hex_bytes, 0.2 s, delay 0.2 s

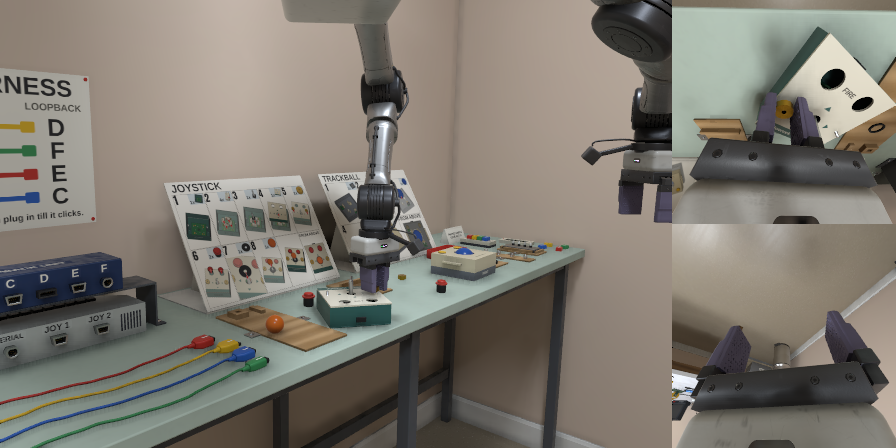R 538 115 938, 0 100 0, -5 0 100, 94. L 83 298 1119, 0 100 0, -79 0 -62, 21. Base. Camera 362, 0 15 99, 100 -1 0

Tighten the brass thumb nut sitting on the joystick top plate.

8008008008008008000008008008008007FDCE49E3800800800
